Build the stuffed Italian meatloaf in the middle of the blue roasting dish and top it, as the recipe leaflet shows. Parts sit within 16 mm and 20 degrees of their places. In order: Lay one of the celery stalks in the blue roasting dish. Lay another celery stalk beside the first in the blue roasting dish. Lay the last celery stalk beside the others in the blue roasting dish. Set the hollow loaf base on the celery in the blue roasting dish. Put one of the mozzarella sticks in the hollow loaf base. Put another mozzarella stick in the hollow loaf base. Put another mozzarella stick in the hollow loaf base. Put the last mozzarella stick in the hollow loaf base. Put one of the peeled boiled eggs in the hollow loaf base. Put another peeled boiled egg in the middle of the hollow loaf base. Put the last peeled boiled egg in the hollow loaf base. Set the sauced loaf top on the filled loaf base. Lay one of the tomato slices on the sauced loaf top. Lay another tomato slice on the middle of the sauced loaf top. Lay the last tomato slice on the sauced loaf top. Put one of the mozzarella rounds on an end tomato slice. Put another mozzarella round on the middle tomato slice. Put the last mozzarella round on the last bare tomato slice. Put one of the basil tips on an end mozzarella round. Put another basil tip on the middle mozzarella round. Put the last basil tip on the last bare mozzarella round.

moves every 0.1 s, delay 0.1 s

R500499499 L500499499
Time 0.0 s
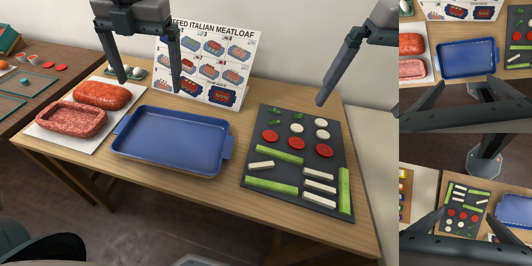C550 R581567323500600500403500524128e648514274 L473572349500600500597500476128e391519337 E514549

B500502500
B500508500
B500517500
B500525500
B499533500
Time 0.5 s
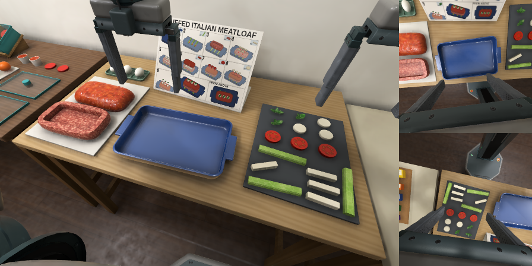C550 R581567324499600500403499524128e648514274 L473571349499600500597501476128e391519337 E514549

B499541501
B499549500
B500554500
B499560500
B499564501
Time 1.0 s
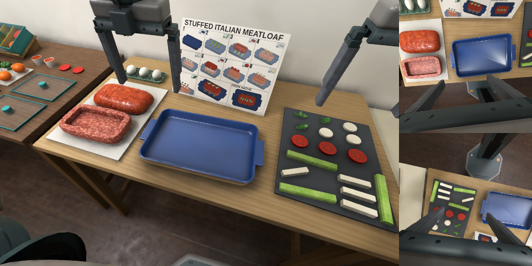C550 R581567324500600500403500524128e651514273 L473571349500600500597500476128e393519336 E514549

B499568501
B499571501
B499573500
B499574500
B499573501
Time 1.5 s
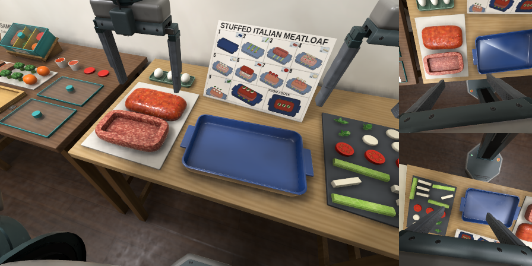C550 R581567323500600500403500524128e652514273 L473571349500600500597500476128e395519336 E514549

B499572501
B500570500
B500567500
B499563501
B499557501
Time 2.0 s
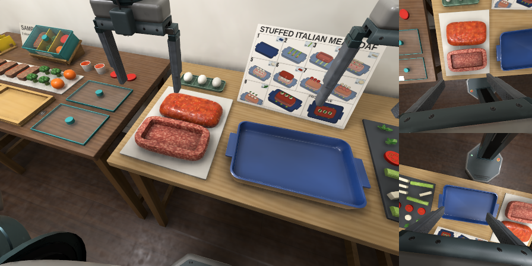C550 R581567323500600500403500524128e652514273 L474572349500600500597500476128e394519336 E514549

B499552500
B499545500
B499538500
B500530501
B500522500
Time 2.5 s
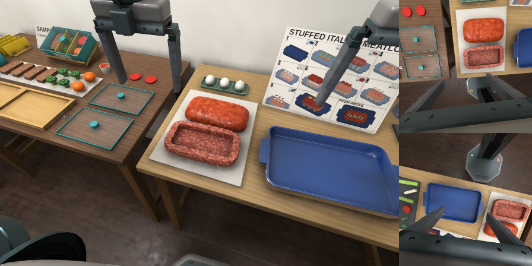C550 R581567323500600500403500524128e650514273 L474572349500600500597500476128e393519336 E514549

B500513500
R502500498 L502499498
hold
hold
hold
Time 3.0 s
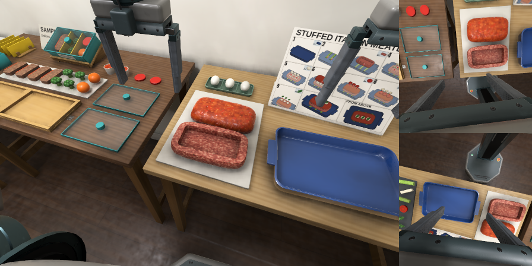C550 R581567323500600500403500524128e648514274 L474571349500600500597500476128e391519337 E514549

hold
hold
E490500
E465500
E435500
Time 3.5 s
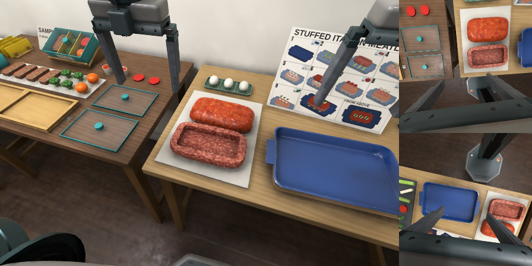C550 R579567325500600500403500523128e647514276 L471572348500600500597500478128e389519335 E513549

E417500
E420500
E445500
hold
hold
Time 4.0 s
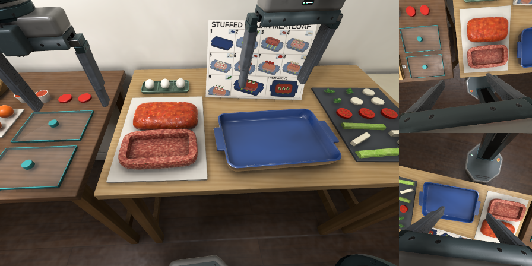C550 R543567346500600500401500487128e623514324 L433572330500600500599500513128e361519288 E493549

hold
hold
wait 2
R511496499500503500500 L501503501500495500500
R524495500500507500460 L502507503500489500500
R542503500500514500460 L503512504500482500500
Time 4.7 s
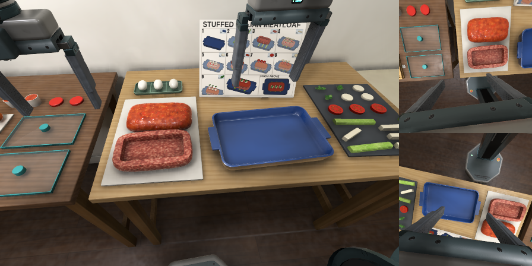C550 R542567346500600500401500486123e622514326 L432572328500600500598500518128e360519285 E491549

R555515501500520500460e543520472 L504514505500477500500
R563526501500524500460 L505517505500475500500
R565531501500526500460 L505520507500474500500
R565534500500527500489 L504522507500474500500
R565535501500527499500 L504523507500473500500e503504507
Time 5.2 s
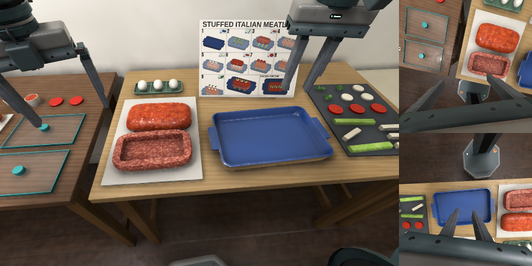C550 R563574347499600500401499515038e638522316 L433579331500600500588500547128e360520287 E491549

R565536501500527499500 L504523507501473500500e504503507
R564536501500526499500 L504522507501473500500e504503507
R564536500501527499500 L504522507501473500500e504505508
R564536501501527499500 L503522507500474500500e503506508
R564536501501527499500 L503523507500474500500e504507509
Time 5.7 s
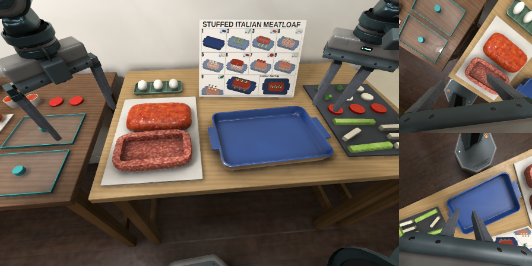C550 R589589348500600500413500550038e654536299 L434588334500600500565500576128e362521290 E491549

R564536501500526499500 L503523507500474500500e504507509
R564536501500526499500 L503523508501473500500e504507509
R565535501500526499500 L503523507501473500500e504507509
R565536501501527499500 L503523507501473500500e504508509
R565536500501527499500 L503522507500473499500e505508509
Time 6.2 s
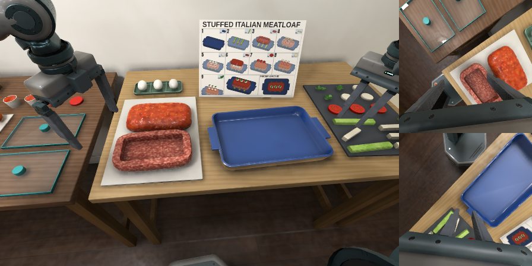C550 R614604349500600499437500577038e663548283 L436597338500600500533500594128e363524293 E491549

R564536501501527499500 L503520506500474499500
R563537501500527499500 L502518505500474499500
R561539501500526499500 L502516504500477500500
R557541500501526499500 L501513503500480500500
R545539500501521499500 L501508502501487500500
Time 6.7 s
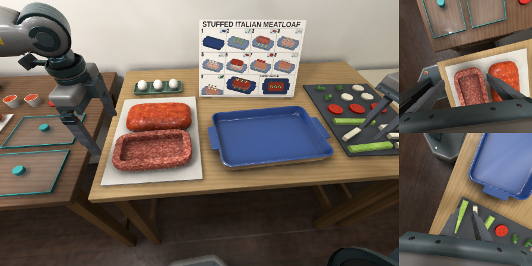C550 R639619350500600499469501595038e666554271 L437605341500600500498500600128e365527296 E491549

R532535500501517499500
R517523500 L499501499
L498500498500499500500
hold
hold
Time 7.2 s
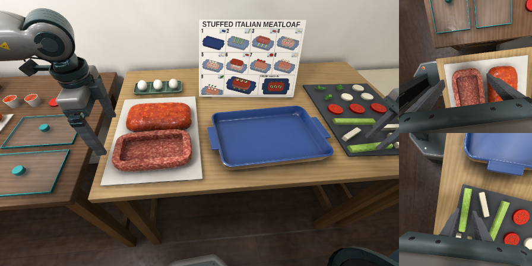C550 R650630351500600500487500599038e667556267 L437607341500600500489500599128e365527297 E491549

hold
hold
hold
R499498498
R498497498 L499499498
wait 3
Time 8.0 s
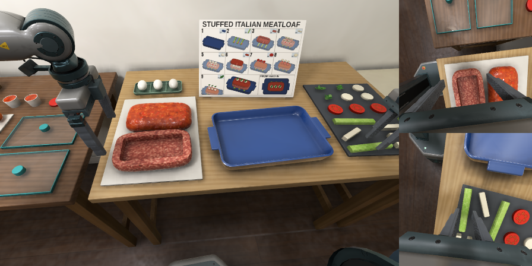C550 R650630350500600500487500599038e667556267 L437607341500600500489500599128e365527297 E491549

hold
R500505499
R501512499
R501515498500501500500
R500514499
R499509499
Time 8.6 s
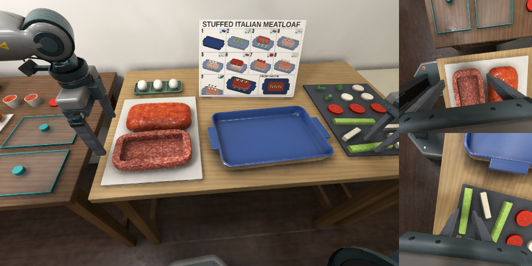C550 R650633350500600500487500599038e667557267 L437607341500600500489500599128e365527297 E491549

R499504499
hold
R499499499500500500493
hold
R500499499500500500493
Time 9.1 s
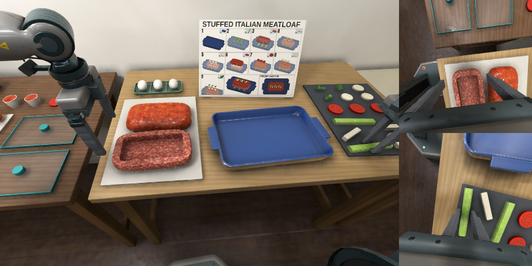C550 R650635350500600500488500599031e667557267 L437607341500600500489500599128e365527297 E491549

hold
R499498499500500500497
R499498499
R499496499
R499483499
R499470499
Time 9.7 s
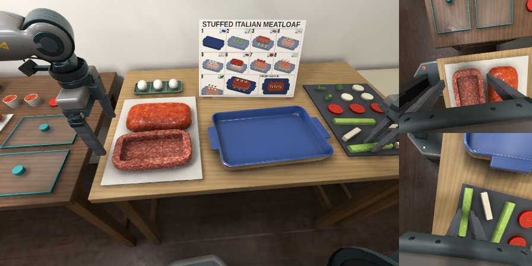C550 R650635350500600499488501599023e667557268 L437607341500600500489500599128e365527297 E491549

R499471499
R499481498
hold
hold
hold
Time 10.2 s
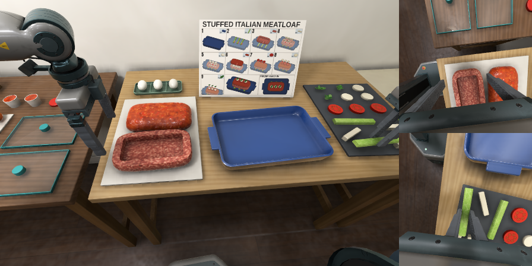C550 R650627350500600500488500599023e667556267 L437607341500600500489500599128e365527297 E491549

R491490500500493500500
R481483501501487500500
R463480503501480500500
R448484504500476500500
R438490504500474500500
R433495505500473500500
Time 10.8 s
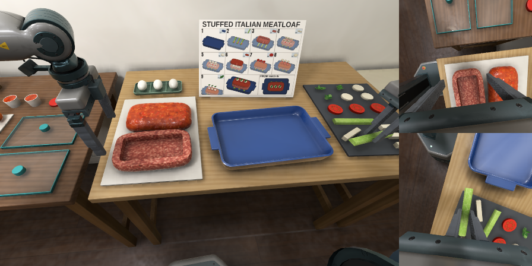C550 R641623351500600500471500596023e666555270 L437607341500600500489500599128e365527297 E491549

R432498504500473500500e490487536 Le501500501
R431499504499473501500
R431499504500473501500
R430499505500473501500
R431500504500473500500
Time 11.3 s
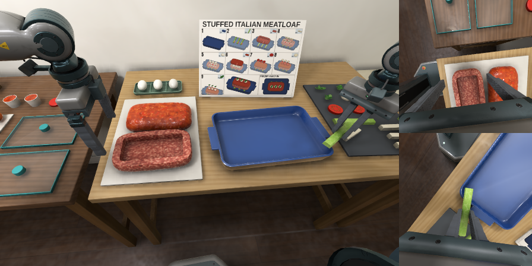C550 R615622354500600500438500578023e663551283 L437607341500600500489500599128e365527297 E491549

R431500505500473500500
R431501504500473500500
R431500505500473501500e468485552
R431500504500473501500
R432500505500474501500
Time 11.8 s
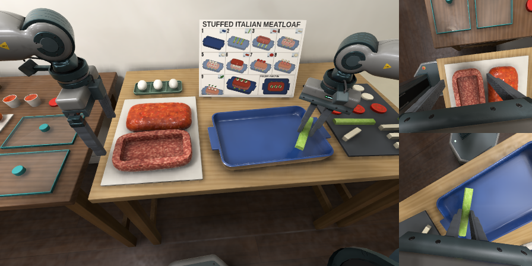C550 R588623356501600500414501550023e653546302 L437607340500600500489500599128e365527297 E491549

R432501504500474501500
R432503505500473501500
R432507505500473501500
R434512504500473500500e449499548
R444523503500475500500e454506541
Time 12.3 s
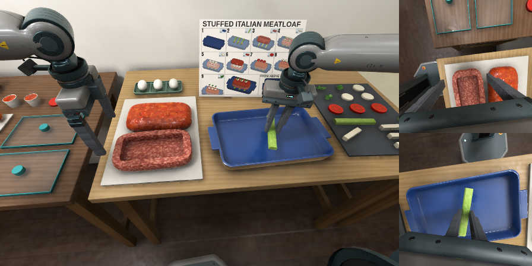C550 R561623358500600500401500516023e637542322 L437606340500600500489500599128e365527297 E491549

R456531502500478501500e462512532
R474531501500485501500e476514520
R487524500
hold
R499505499
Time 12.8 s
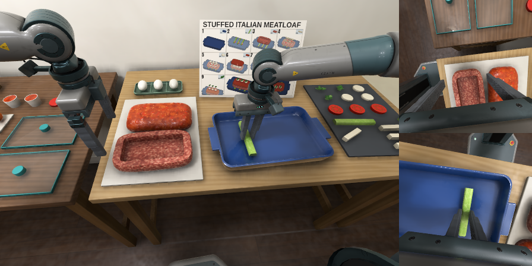C550 R545634359500600499401500489023e623546334 L437607340500600500489500599128e365527296 E491549

hold
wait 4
R501499499 L500499499
hold
hold
R501499499
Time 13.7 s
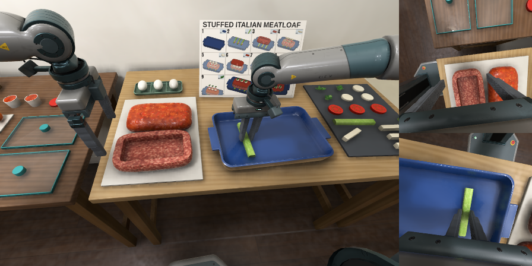C550 R545636359500600500401500488023e623546335 L437607340500600500489500599128e365527297 E491549

hold
hold
R500499499500500500511
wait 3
R500495499
R500488499
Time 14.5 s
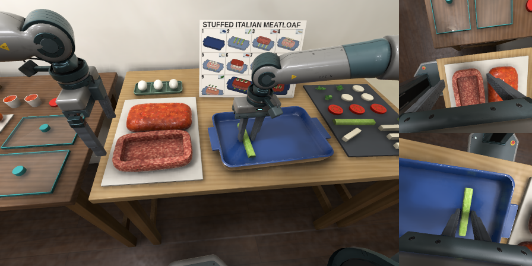C550 R545636359500600500401500488034e623546334 L437607340500600500489500599128e365527297 E491549

R507480500501503500500
R518473503501509500500
R533474505500516500504
R545479507500521500500
R555486509500524500500
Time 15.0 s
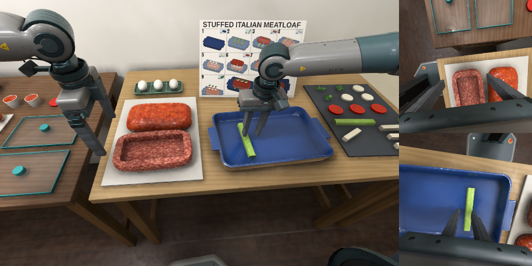C550 R550629360500600500400500495038e628543331 L437607340500600500489500599128e365527297 E491549

R560492510500526500500e536500466
R563495511500527500500
R563496512500527499500
R564497512500527499500
R564497512500527499500
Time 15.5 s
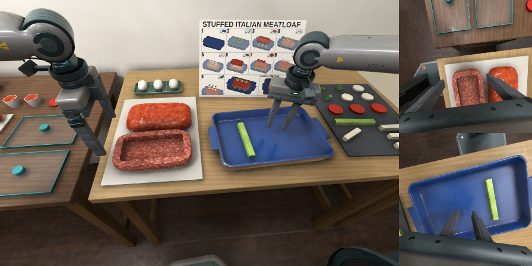C550 R572625365499600500405499530038e642544317 L437607340500600500489500599128e365527297 E491549

R565498511500527500500
R564498511500527500500e520503472
R564498511500527499500
R564497511500526499500
R564498511500526499500
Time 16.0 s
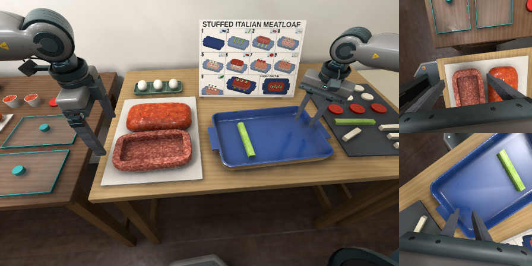C550 R598625370499600500422499563038e652546305 L437607340500600500489500599128e365527297 E491549

R564497511500526499500
R564498511501527499500
R564498511501527499500
R563499511501527499500
R563500511500527499500
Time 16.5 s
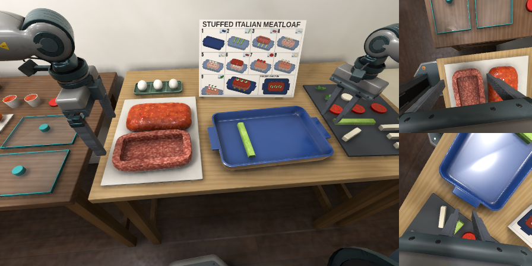C550 R623624375499600500450500586038e657548297 L437607340500600500489500599128e365527297 E491549

R560502510500527499500e500500500
R554504509500527499500e499500502
R545508508501526499500e498500504
R534514506501523499500
R522515504501518499500
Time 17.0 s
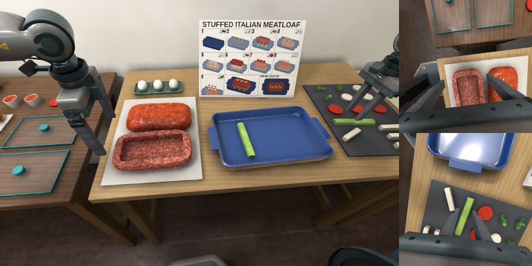C550 R646626379499600500485500599038e657549295 L437607341500600500489500599128e365527297 E491549

R512510502
hold
R501500499
hold
hold
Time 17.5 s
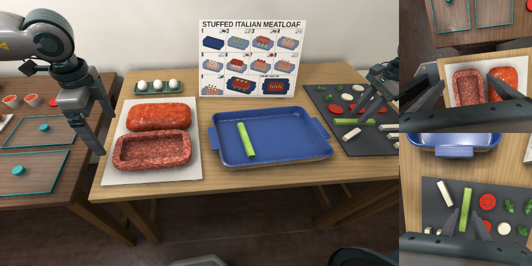C550 R652630381500600500501500600038e657550296 L437607340500600500489500599128e365527297 E491549

R499498499500500500500
hold
R499501499
R498507498
R498512498
R498514498
R499511499
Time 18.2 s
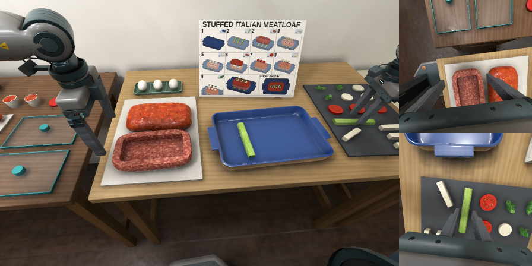C550 R652632380500600500501500600038e657551296 L437607340500600500489500599128e365527297 E491549

R499506499500500500500
hold
hold
R499498499500500500493
hold
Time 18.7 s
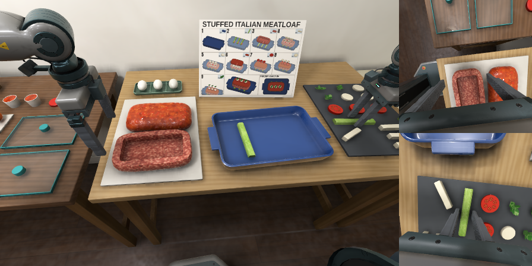C550 R652635380500600500501500600038e657551296 L437607340500600500489500599128e365527297 E491549

hold
R500499499
R500499499500500500494
hold
hold
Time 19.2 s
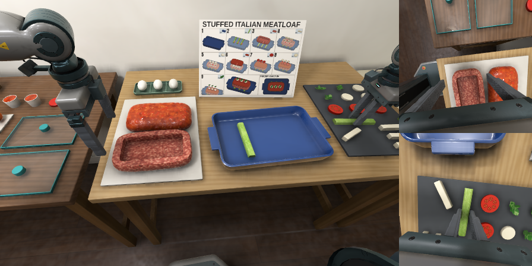C550 R652635380500600500501500600025e657551297 L437607340500600500489500599128e365527297 E491549

hold
R499498499500500500496
hold
R499490499
R499475498
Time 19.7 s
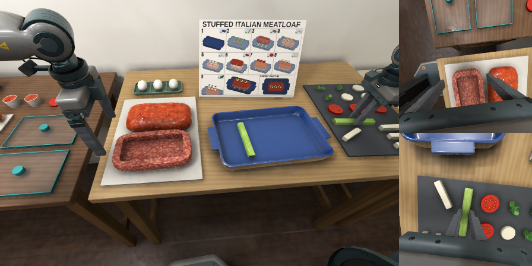C550 R652635380500600500501500600023e657551297 L437607340500600500489500599128e365527297 E491549

R499469498
R499475498
R499486499
hold
hold
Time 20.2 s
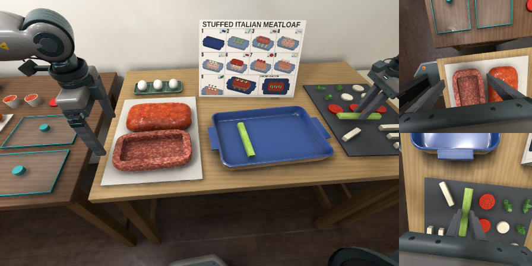C550 R652627380500600500501500600023e657550296 L437607341500600500489500599128e365527297 E491549

hold
hold
hold
R498498499
R498498499
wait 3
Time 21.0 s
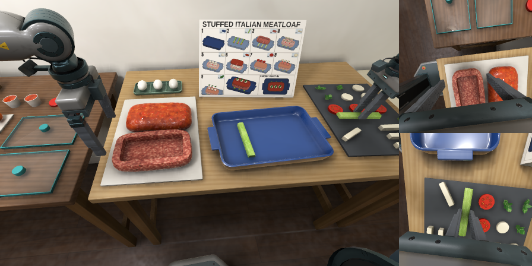C550 R652627380500600500501500600023e657550296 L437607340500600500489500599128e365527297 E491549

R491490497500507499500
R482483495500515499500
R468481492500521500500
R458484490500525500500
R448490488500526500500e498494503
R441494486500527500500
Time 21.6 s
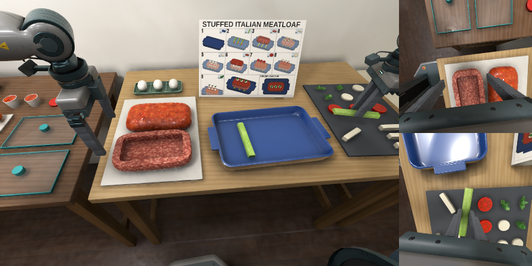C550 R644623379500600500519500598023e658549295 L437607340500600500489500599128e365527297 E491549

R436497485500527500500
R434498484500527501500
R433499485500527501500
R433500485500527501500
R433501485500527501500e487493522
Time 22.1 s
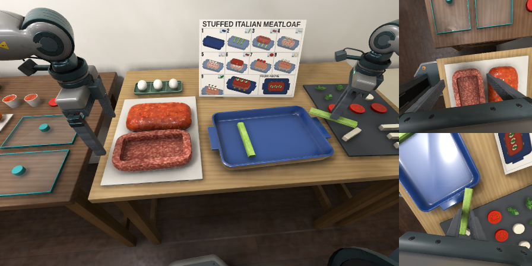C550 R620621374501600500554500584021e656547297 L437606341500600500489500599128e365527297 E491549

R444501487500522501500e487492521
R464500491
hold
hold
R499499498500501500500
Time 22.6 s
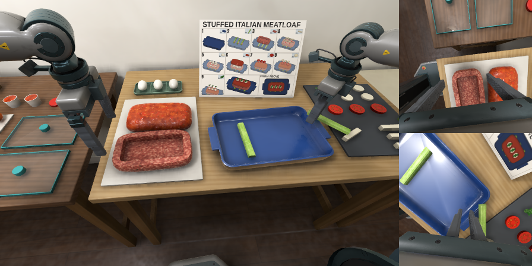C550 R601622370500600500574500568021e653545303 L437607340500600500489500599128e365527297 E491549

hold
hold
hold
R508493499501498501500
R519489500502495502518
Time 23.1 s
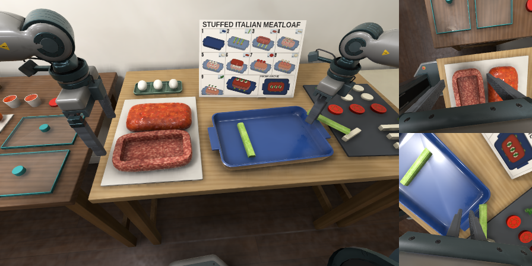C550 R601622370500600500574500567021e653545303 L437607340500600500489500599128e365527297 E491549

R534486501503491503500
R545489501504487504500
R552495501505485505500
R553502502505484506500
R542510502505487505500
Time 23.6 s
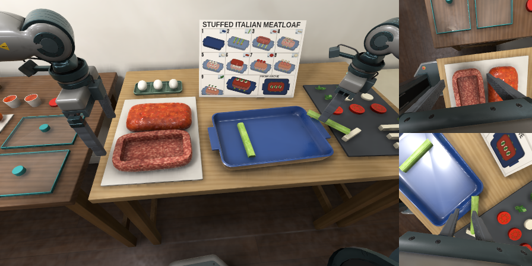C550 R613619370495600504565500576039e658547293 L437607340500600500489500599128e365527297 E491549

R528515502504490504500
R513513501502494502500
R505508500
hold
hold
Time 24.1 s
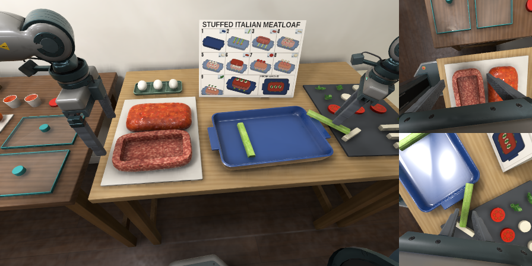C550 R625623371489599507555500584039e661551287 L437607341500600500489500599128e365527297 E491549

hold
R498505499501501500500
R497512499501502500500
R497516499500503500500
R497514499500502500500
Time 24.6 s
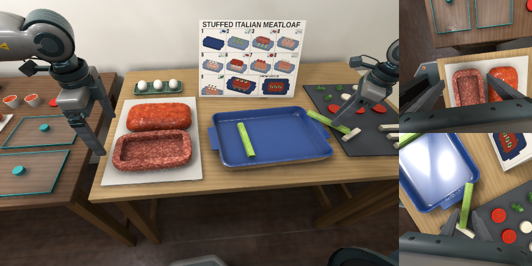C550 R625626371489599508556500583039e661551286 L437607341500600500489500599128e365527297 E491549

R498509499
hold
hold
R499499499500500500492
hold
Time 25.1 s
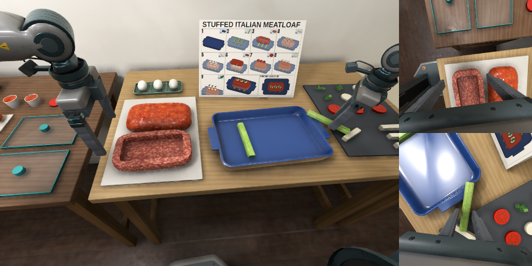C550 R624629371489599508557500582039e661552287 L437607341500600500489500599128e365527297 E491549

hold
hold
R499499499500500500494
hold
R499499499500500500496
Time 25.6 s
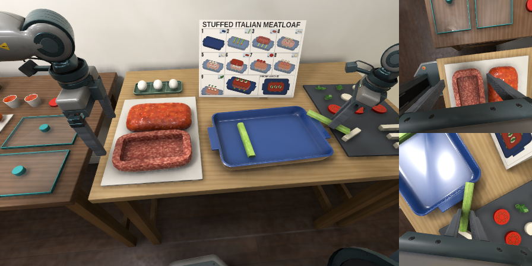C550 R624629371489599507557500582025e661552287 L437607341500600500489500599128e365527297 E491549

hold
R499496499500500499500
R499483499496500494500
R499470499493500489497e488484525
R499470499493500489500
